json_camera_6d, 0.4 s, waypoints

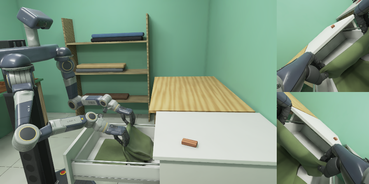R -73 284 1039, 38 88 28, 92 -37 -8, 4, tips 15 30 125, 21 49 125, 3 49 126, -13 47 122, -28 49 109. L -47 218 1243, 37 90 21, -89 28 37, 4, tips 18 -32 125, 22 -52 126, 2 -49 126, -13 -47 122, -28 -49 109. Base. Camera 747, -4 -95 -30
{"right": {"position": [-0.073, 0.284, 1.039], "rotation": [-0.033, -0.284, 0.958, 0.925, -0.372, -0.079], "gripper": 0.004, "thumb": [0.015, 0.030, 0.125], "index": [0.021, 0.049, 0.125], "middle": [0.003, 0.049, 0.126], "ring": [-0.013, 0.047, 0.122], "little": [-0.028, 0.049, 0.109]}, "left": {"position": [-0.047, 0.218, 1.243], "rotation": [-0.273, 0.321, -0.907, -0.887, 0.280, 0.366], "gripper": 0.004, "thumb": [0.018, -0.032, 0.125], "index": [0.022, -0.052, 0.126], "middle": [0.002, -0.049, 0.126], "ring": [-0.013, -0.047, 0.122], "little": [-0.028, -0.049, 0.109]}, "base": [0.000, 0.000, 0.000]}

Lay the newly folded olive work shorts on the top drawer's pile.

{"right": {"position": [-0.194, 0.371, 1.082], "rotation": [-0.032, -0.323, 0.946, 0.992, -0.123, -0.008], "gripper": 0.000, "thumb": [0.019, 0.064, 0.110], "index": [0.019, 0.030, 0.116], "middle": [0.005, 0.039, 0.120], "ring": [-0.013, 0.048, 0.122], "little": [-0.028, 0.049, 0.109]}, "left": {"position": [-0.168, 0.304, 1.287], "rotation": [-0.272, 0.284, -0.919, -0.957, 0.024, 0.290], "gripper": 0.000, "thumb": [0.019, -0.065, 0.111], "index": [0.019, -0.031, 0.116], "middle": [0.005, -0.038, 0.120], "ring": [-0.013, -0.047, 0.122], "little": [-0.027, -0.049, 0.109]}, "base": [0.000, 0.000, 0.000]}
